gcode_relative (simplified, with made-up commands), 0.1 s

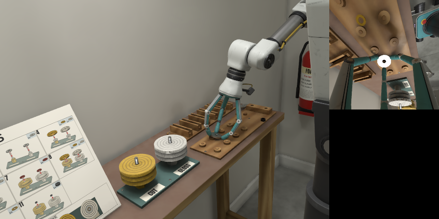R 436 -124 18, 15 31 -94, -65 75 14, 42, tips 0 -27 200, 23 14 200, -24 14 199. Base. Camera -159 565 515, 72 -57 -39, -65 -75 -10

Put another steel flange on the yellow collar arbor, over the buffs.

G91 G1 X0.0 Y0.0 Z0.0 A0.0 B0.0 C0.0 S23.1
M100 (thumb) 0.0 4.5 -2.1
M100 (index) -7.5 -4.3 -3.1
M100 (middle) 6.5 -3.9 -2.7
